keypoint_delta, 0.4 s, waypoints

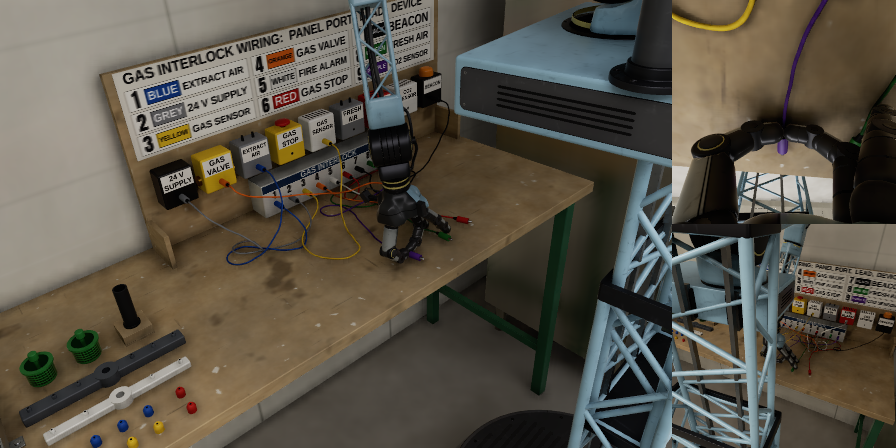R 100 751 1059, 11 99 0, 66 -7 75, 0, tips 0 -13 157, 30 116 165, 0 10 158, -30 118 163. Base. Camera 757, -5 53 85, 100 9 0

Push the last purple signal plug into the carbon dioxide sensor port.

R500492501497500495503500502t500502499i500502499m500497499r500497502 B500500500
